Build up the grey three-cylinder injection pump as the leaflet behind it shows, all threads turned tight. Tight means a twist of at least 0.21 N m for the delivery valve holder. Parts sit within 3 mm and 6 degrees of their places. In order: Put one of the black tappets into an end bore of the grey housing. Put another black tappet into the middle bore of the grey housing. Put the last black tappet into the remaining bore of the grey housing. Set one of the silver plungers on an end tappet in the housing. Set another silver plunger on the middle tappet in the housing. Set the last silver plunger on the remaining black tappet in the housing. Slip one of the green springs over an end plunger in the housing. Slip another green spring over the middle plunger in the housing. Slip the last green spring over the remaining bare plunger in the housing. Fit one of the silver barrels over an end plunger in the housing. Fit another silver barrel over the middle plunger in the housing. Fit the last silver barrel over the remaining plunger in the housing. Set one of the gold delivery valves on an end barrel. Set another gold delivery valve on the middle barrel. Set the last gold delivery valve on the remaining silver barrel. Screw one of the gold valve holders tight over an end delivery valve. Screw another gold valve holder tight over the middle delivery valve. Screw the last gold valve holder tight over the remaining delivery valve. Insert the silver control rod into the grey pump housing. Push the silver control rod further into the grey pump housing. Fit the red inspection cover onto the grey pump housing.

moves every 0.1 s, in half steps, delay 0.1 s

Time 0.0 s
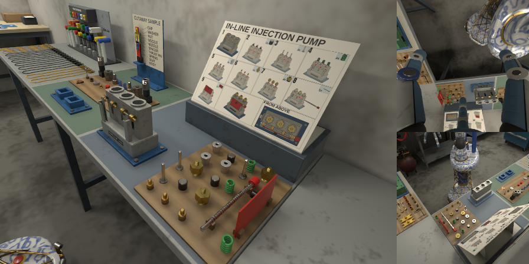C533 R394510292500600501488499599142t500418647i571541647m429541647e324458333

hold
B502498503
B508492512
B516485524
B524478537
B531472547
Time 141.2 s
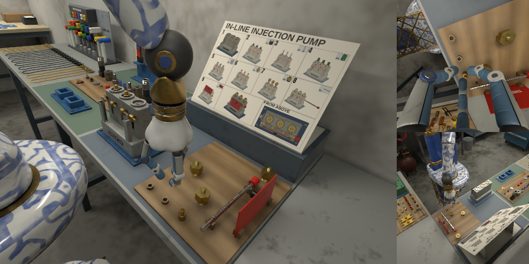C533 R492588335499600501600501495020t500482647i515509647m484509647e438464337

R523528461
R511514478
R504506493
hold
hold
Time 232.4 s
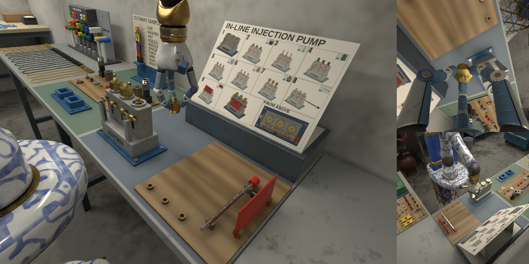C533 R487562381501600500401501516026t500479645i518511645m481510646e436462329

R415464530499422502500
R420474528499424502500
R441492521499440502500
R467506513499462502500
R486508506499480502500
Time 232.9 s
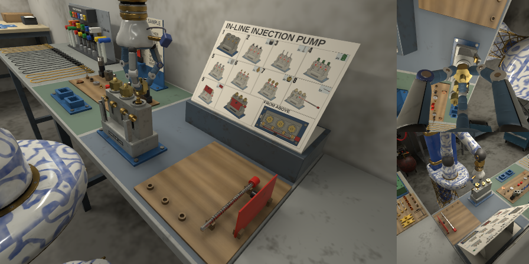C533 R466555388501600500414501450026t500479645i518511645m481510646e422459328

R495502503501492503500
hold
R502500501500500500500i477485485m526486484
R500500500
hold
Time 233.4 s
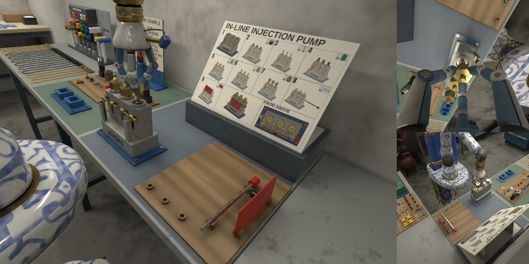C533 R464556389500600500419500441026t500479645i518511645m481510646e422459328

hold
hold
R499516502
R499532502
R501530503
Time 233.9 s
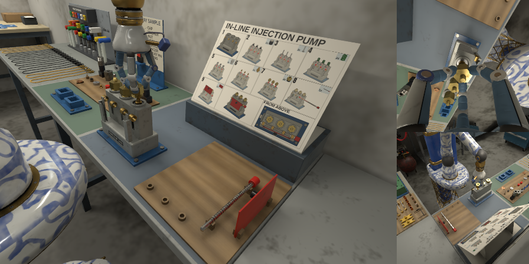C533 R463559389500600500419500441026t500479645i518510645m481510646e423459328

R500520500
R499510497
hold
hold
R499502502500546500500t500518491i478487486m522487487
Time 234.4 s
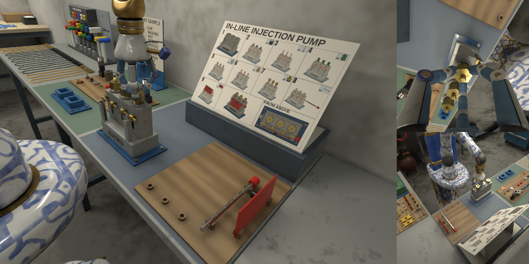C533 R464562389500600500419500441026t500479645i518510645m482510645e426459329

R499502502502590501500t500516493i480488489m520488489
R499502502502606501500t500515493i481489489m518488490
R500502500500608500500t500514494i481489490m517488491
R499502502500608500500i482490490m516489491
R499502502500608500500t500513494i483490491
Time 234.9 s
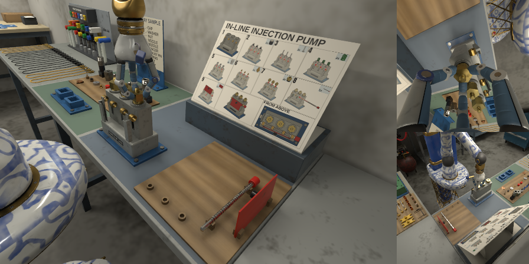C533 R464562389500600500402500522026t500479646i519510645m482510645e425459330

R499502502502608501500i483491491m515490492
R499502502502608501500i484491492
R500502500502608501500
R500502500500610500500
R500502500500608500500t500514494i483491491
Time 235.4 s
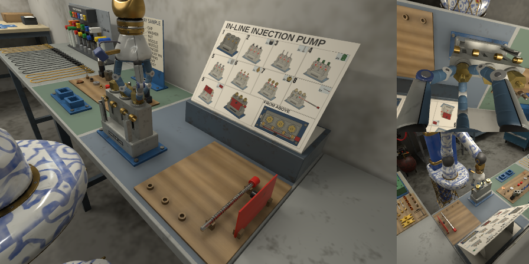C533 R464562389500600500467500594027t500478646i519509645m481510645e424459330

R500502500502608501500
R500502500502608501500
R500502500502608501500
R500502500500608500500
R500502500500608500500
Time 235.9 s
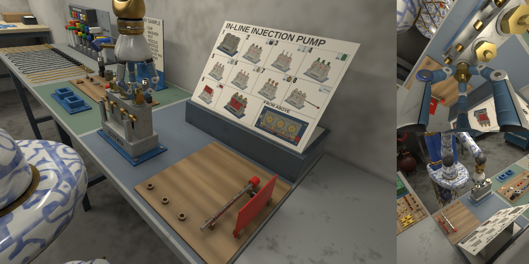C533 R464563389500600500564500577027t500479646i518510645m481510646e424459331

R500502500502608501500
R498502499503608499500
R498502499501608498500
R500502500502608501500
R500502500502608501500m516489491
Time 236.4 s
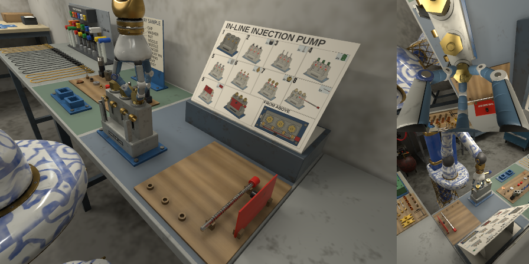C533 R464563389500600500599500486027t500479646i518510645m481511646e423459331

R498502499500608500500
R497502501500608500500
R497502501502608501500
R500502500503608499500
R498502499500608500500
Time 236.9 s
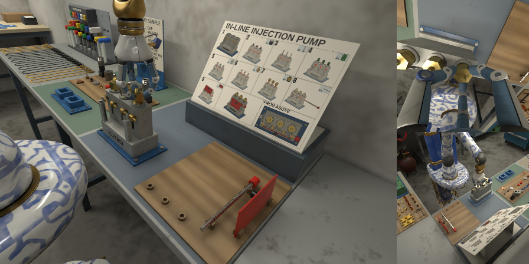C533 R464563389500600500540500408026t500479646i518510645m481511646e423459332

R497502501500608500500m515488492
R497502501500602500500t500510496i487493494m511491495
R497502501500564500500t500503498i495497498m504497498
R499502502500524500500t500499500i500501500m500501500
Rt500499500i501501500m499501500
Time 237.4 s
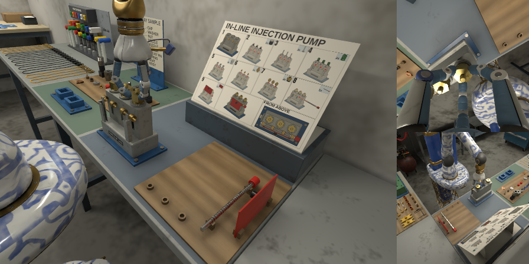C533 R464563389500600500463500407028t500478646i520510646m481511646e422459332

Rt500498500i501501500m498500500
Rt500498500i501501500m498500500
Rt500497500i502501500m497501500
Ri502501500
R498500499500480500500
R500500500500436500500t500498500i501501500m498501500
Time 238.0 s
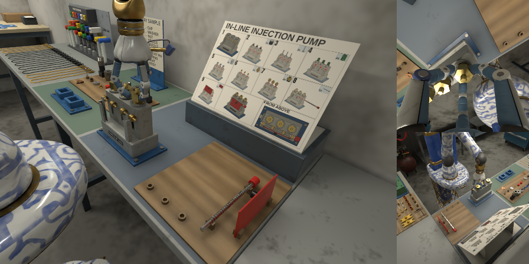C533 R464563390500600500462500407036t500474646i523512646m478513646e422459332

R500498500500404500500i501501500
R500498500500394500500t500498501i501501501m498501501
R501498498498392499500i501501501
R501500498498392499500
R500500500500392500500
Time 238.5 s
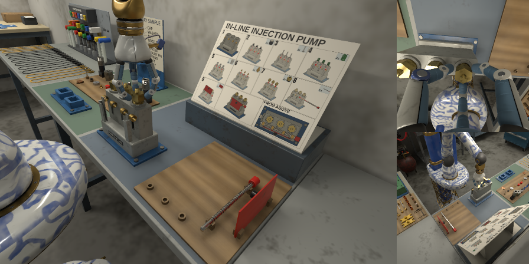C533 R464563389500600500543500410041t500472646i524514647m475514647e422459332

R500500500500392500500
R500498500498392499500
R500498500498392499500
R500500500497394501500
R500500500497394501500
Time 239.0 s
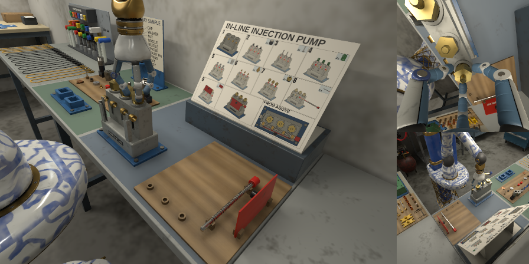C533 R463563390500600500600500491041t500472647i525514647m475514647e422459331

R502500501500394500500
R500500500500392500500e506500494
R500500500498392499500
R501500498498392499500
R500500500497394501500
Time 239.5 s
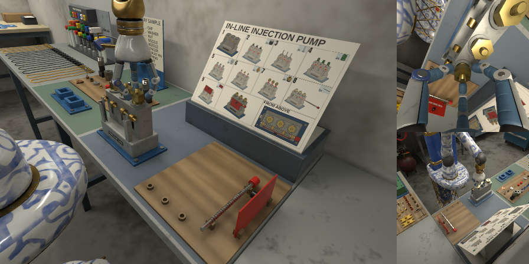C533 R464563390500600500559500581041t500472647i525514647m475514647e424459331

R500500500497394501500
R500500500500392500500
R500500500500392500500
R500500500498392499500
R500500500498394499500
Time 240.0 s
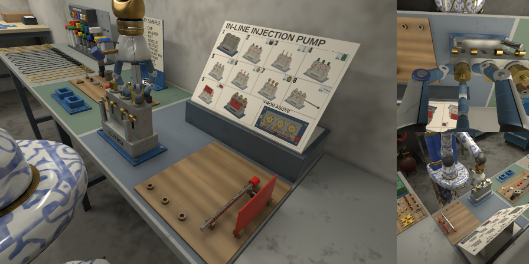C533 R463563389500600500461500592041t500472647i524514647m475514647e424459330

R500500500498392499500
R500500500498392499500
R500500500500394500500t500505500i495497500m505497500
R500498500499394502500
R501498498498412499500t500505500i495497500m505497500
